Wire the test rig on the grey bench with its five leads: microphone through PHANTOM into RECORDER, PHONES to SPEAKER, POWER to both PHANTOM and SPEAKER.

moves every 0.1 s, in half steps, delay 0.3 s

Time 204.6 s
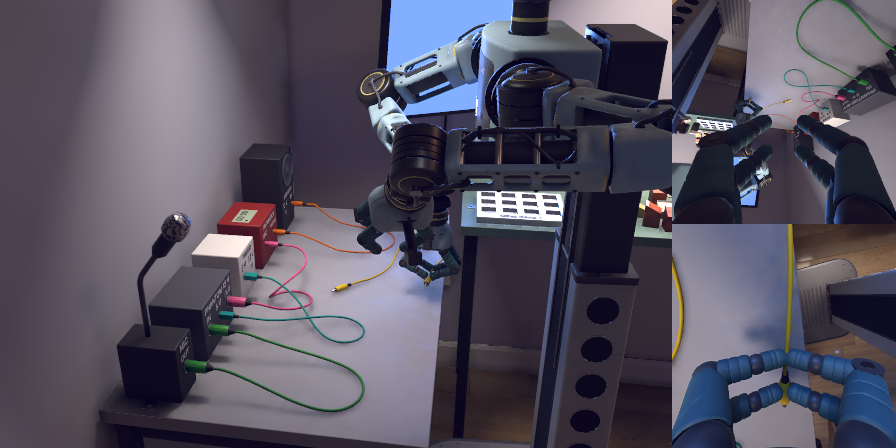C525 R543670561500600500594500466000t519496608i519508608m481510607r481491607e522591630 L515606473490574566401500485025t519521631i519480631m481480631r481521631e597560425

R402464619500562500500
R399484622502562500500
R399496622502564500500
R399498624502564500500t500507495
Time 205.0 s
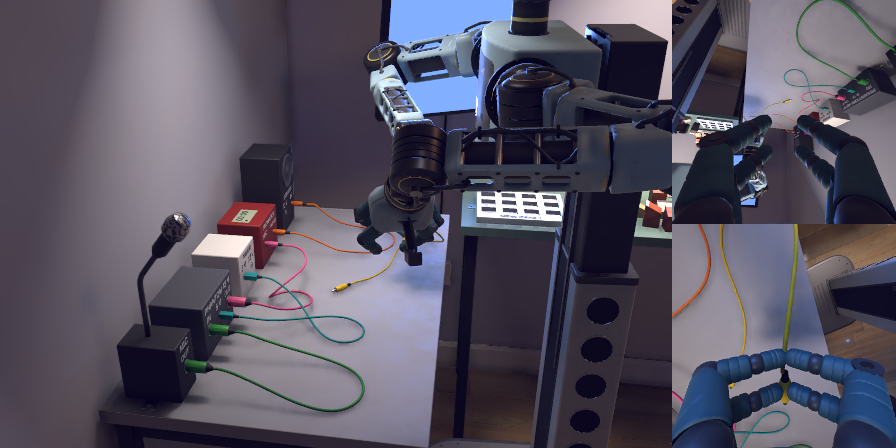C525 R530652576500600499582500442000t519496608i519508608m481510608r481491607e532576652 L515606474490574566401500485025t519521631i519480631m481480631r481521631e597560425

R399500624502564500500
R397500624502564502500e543484529
R397502624502564502500e526486517
R397514622502564502500e511494507
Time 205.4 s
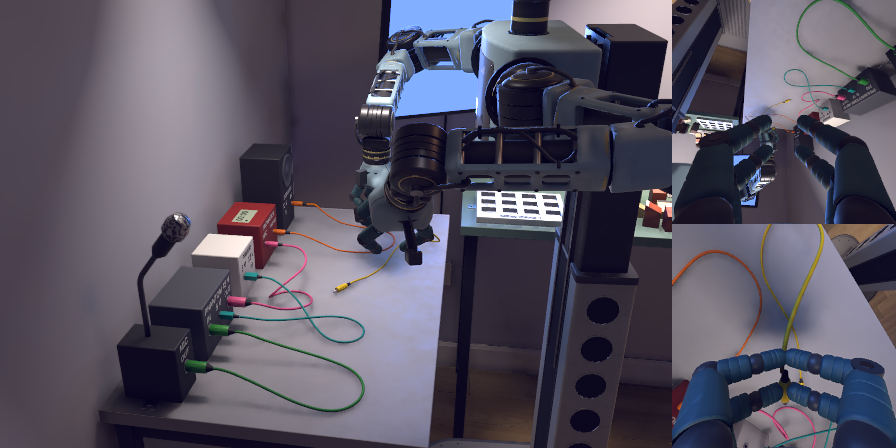C525 R513651597500600500555500416000t519496608i519508608m481510608r481491607e545572663 L515606474490574566401500485025t519521631i519480631m481480631r481521631e597560425

R399536622500562502500e496504498
R406560615502558502500e479522486
R415582604502552502500e468532477
R438584578502540502500e468536475
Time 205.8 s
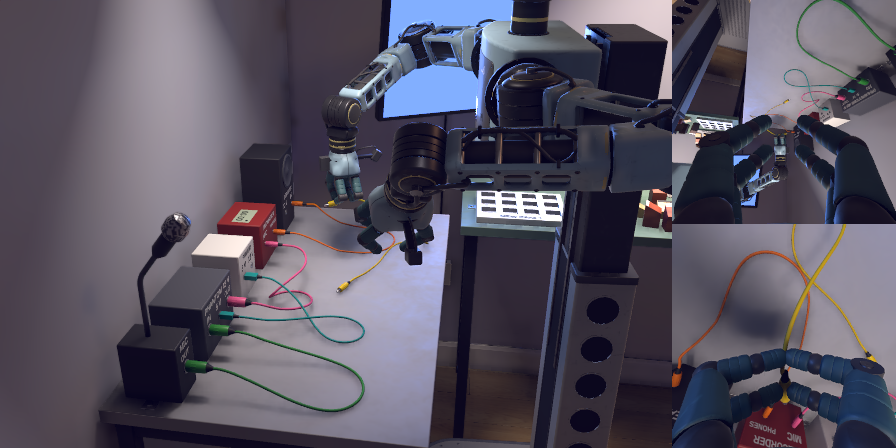C525 R495653617501600500520500402000t519496608i519508608m481510608r481491607e548571665 L515606474490574566401500485025t519521631i519480631m481480631r481521631e597560425

R461568548502526502500e474530477
R482544522e484520484
R493522507
hold
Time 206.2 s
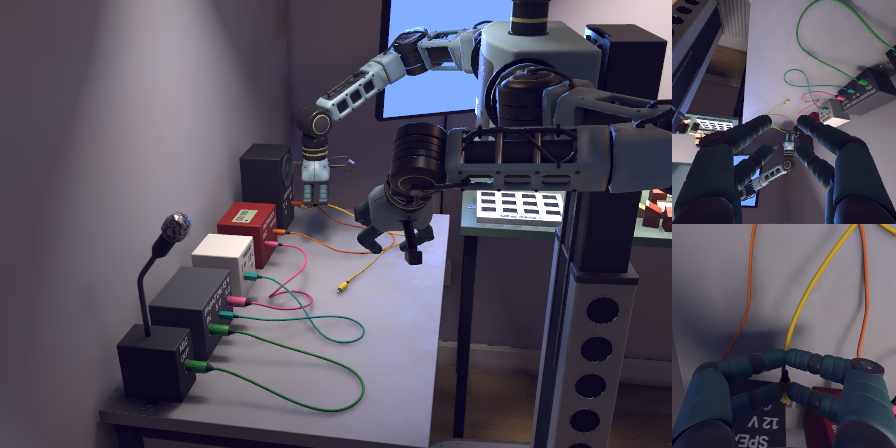C525 R482664633501600500494500400000t519496608i519508608m481510608r481491607e544575662 L515606474490574566401500485025t519521631i519480631m481480631r481521631e597560426

R502502500
hold
hold
R500498500501504506500
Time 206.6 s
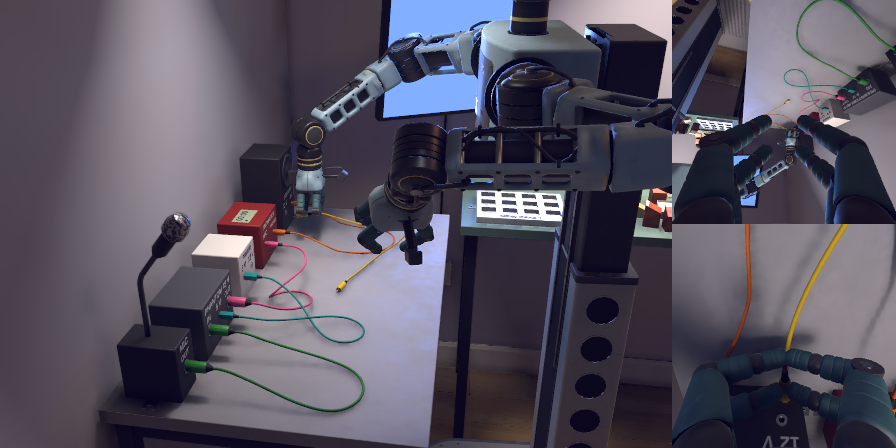C525 R480670636500600500488500401000t519496608i519508608m481510608r481491607e542578660 L515606474490574566401500485025t519521631i519480631m481480631r481521631e597560426

R498496500501506510500
R494496501501508512500
R490496503501508512500
R485498505
R481498504
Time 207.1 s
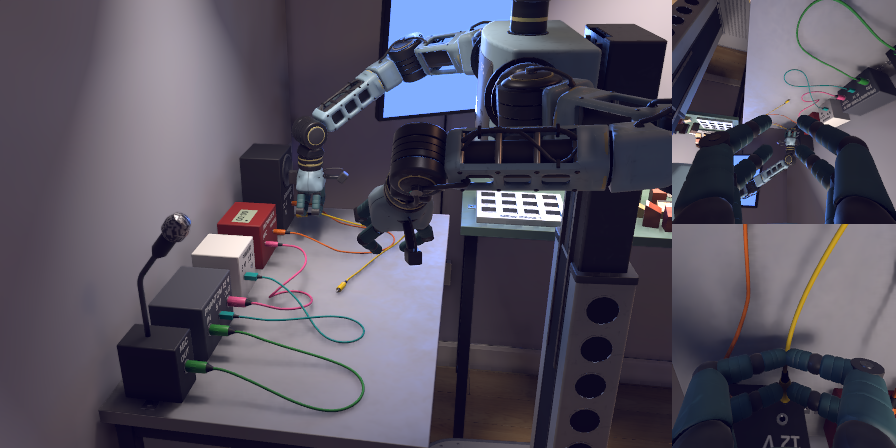C525 R479670636497600501486500401000t519496608i519508608m481510608r481491607e543577661 L515606474490574566401500485025t519521631i519480631m481480631r481521631e597560425

R481500504
R482500502500500502500
R488500503
R492498503
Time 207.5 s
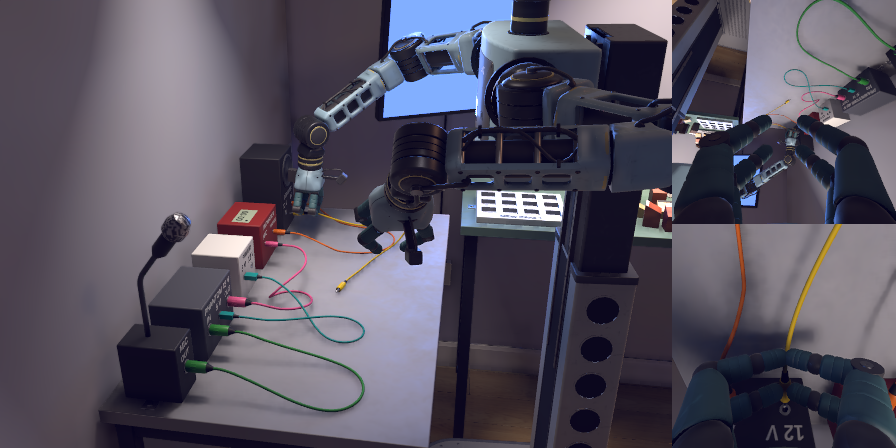C525 R476669636493600501483500401000t519496608i519508608m481510608r481491607e542578660 L515606474490574566401500485025t519521631i519480631m481480631r481521631e597560425

Rt500506496i500491494m500492495r500507496
Ri500490493m500492494r500507495
Rt500507495m500491494r500508495
Ri500489492
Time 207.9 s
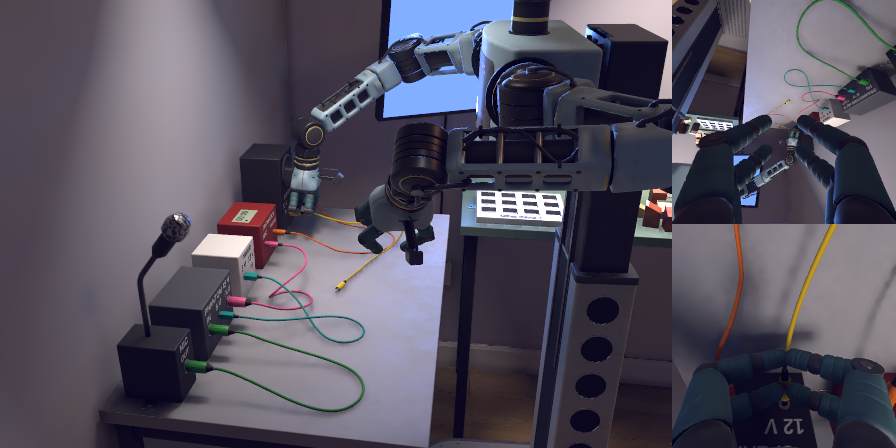C525 R475669636492600501483500401000t519496608i519508608m481510608r481492607e541578660 L516606474490574566401499485025t519521631i519480631m481480631r481521631e597560425

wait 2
R500502502r500508494
R506500501
hold
R506498501
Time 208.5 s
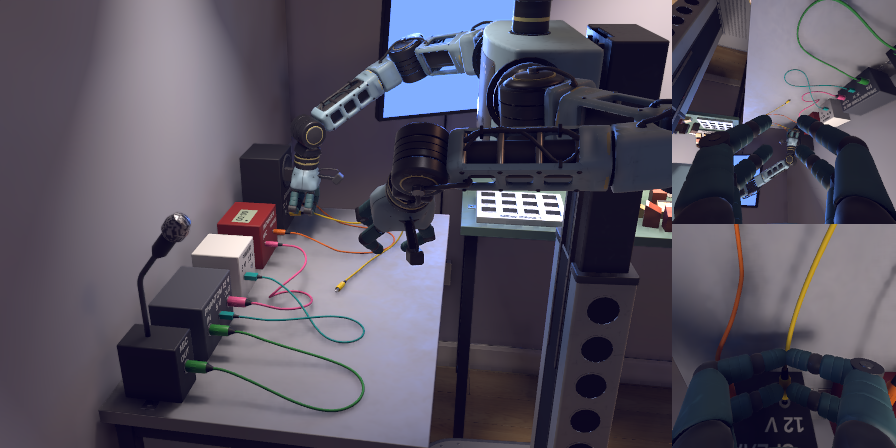C525 R475669637492600501483500401000t519496609i519508609m481510608r481492607e541578660 L516606474490574566401499485025t519521631i519480631m481480631r481521631e597560425

Rr500505497
R504496500
R500498500
R496498502
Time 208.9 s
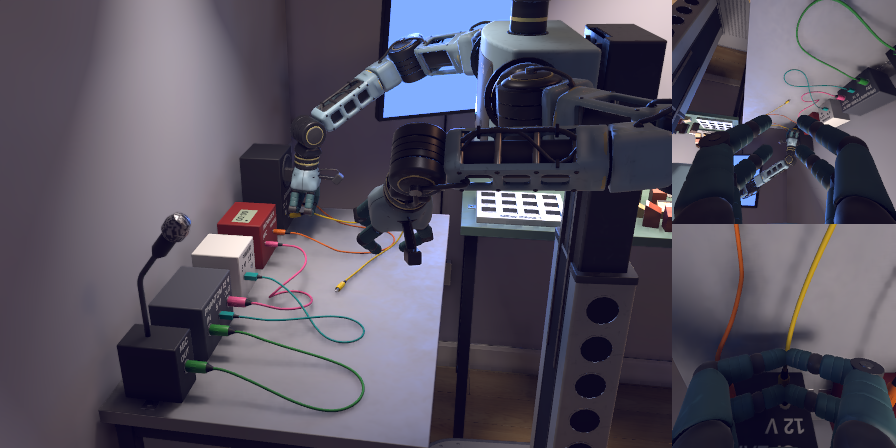C525 R475669637492600501483500401000t519496609i519508609m481506606r481495605e542578660 L515606474490574566401500485025t519521631i519480631m481480631r481521631e597560425

R492500501
R492500501
hold
R496498502
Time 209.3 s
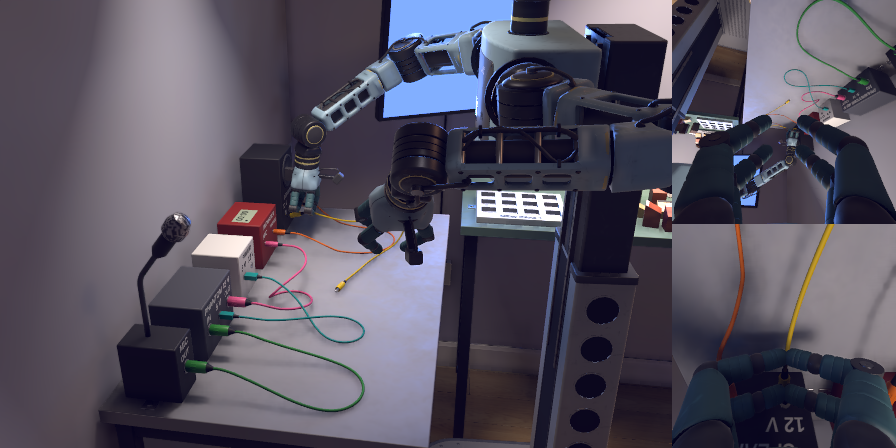C525 R474669637492600501483500401000t519496609i519508609m481506606r481495605e542578660 L515606474490574566401500485025t519521631i519480631m481480631r481521631e597560425

hold
hold
hold
R500500502
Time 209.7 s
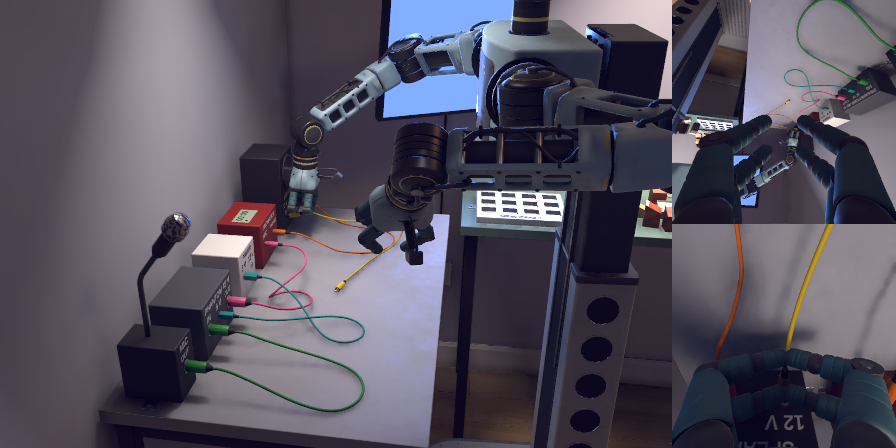C525 R474669637492600501483500401000t519496609i519508609m481506606r481495605e541578660 L516606474490574566401499485025t519521631i519480631m481480631r481521631e596560425

R502500500
R508500499
R512500499
R514500499
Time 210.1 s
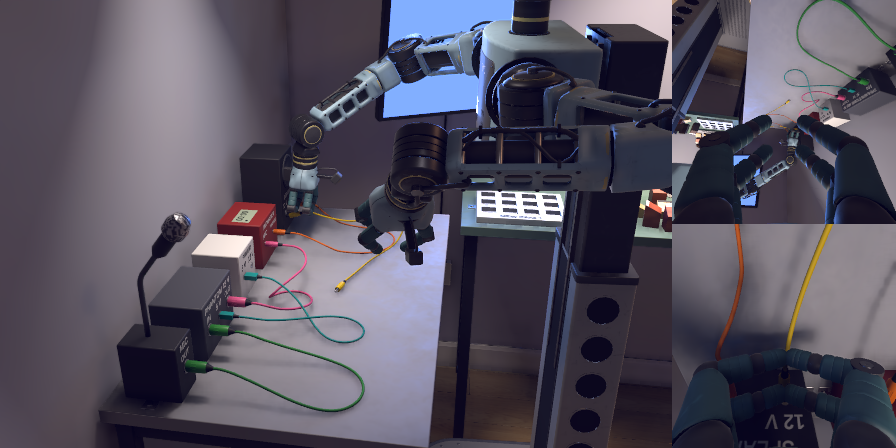C525 R474669637492600501483500401000t519496609i519508609m481506606r481495605e541578660 L516606474490574566401500485025t519521631i519480631m481480631r481521631e597560425

R512500499
R510498499
hold
hold
